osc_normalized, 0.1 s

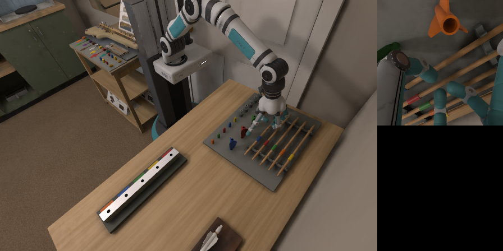R 741 -2 55, 17 2 -99, 98 11 17, 19, tips 0 -18 132, 113 -37 129, 11 14 133, -10 14 132, -113 -37 129. Base. Camera 977 -563 718, -55 34 -76, 63 77 -11

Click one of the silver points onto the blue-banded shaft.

[0.007, -0.008, -0.042, 0.000, 0.000, 0.000, 0.76, 0.000, 0.000, 0.000, 0.000, 0.000, 0.000, 0.000, 0.000, 0.000, 0.000, 0.000, 0.000, 0.000, 0.000, 0.000, 0.000, 0.000, 0.000]
